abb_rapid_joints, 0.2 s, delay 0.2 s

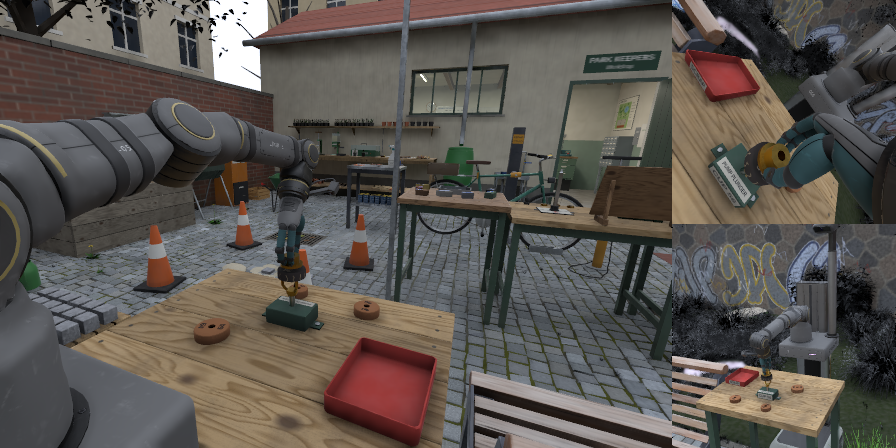R joints 164 -74 138 34 29 116 160, 524 6 140, 0 1 -100, -98 -22 0, 32, tips 13 17 105, 18 61 105, 3 61 105. Torso joints 582. Base. Camera 0 -298 361, 90 36 -25, 38 -92 2
MoveAbsJ [163.9,-73.6,138.2,33.8,28.5,115.7,159.6], vmax, fine, tool0;
g_MoveTo 31.5;
Set_thumb [12.7,17.0,104.6];
Set_index [17.9,61.0,105.4];
Set_middle [3.4,61.3,104.9];
Set_torso [581.8];
Set_base [0.0,0.0,0.0];

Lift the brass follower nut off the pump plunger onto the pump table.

MoveAbsJ [161.7,-72.8,137.3,36.2,25.9,113.8,153.8], vmax, fine, tool0;
g_MoveTo 10.8;
Set_thumb [13.7,31.6,101.1];
Set_index [17.0,51.9,103.1];
Set_middle [3.4,57.9,103.9];
Set_base [-0.2,0.0,0.0];
